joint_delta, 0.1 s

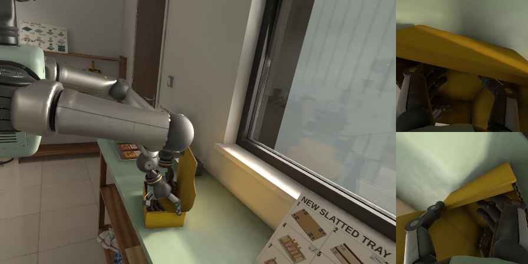R joints 83 17 -115 99 -72 -35 43, 530 -106 61, 40 -17 -90, -57 72 -39, 64, tips 0 -44 145, 23 46 146, 0 37 147, -23 37 146. L joints 82 11 -116 66 -55 13 -39, 565 45 23, -8 -18 -98, 99 -12 -6, 61, tips 0 40 145, 23 -37 147, 0 -38 146, -23 -38 146. Torso joints 829. Base. Camera 145 -817 669, 52 80 -31, 85 -50 15

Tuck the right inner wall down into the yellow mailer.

R502497489496508504448464t500529494i500483499m500488498r500487498 L482502494489519498487501t500501501i500504501m500500500r500500500 T498 B500500500
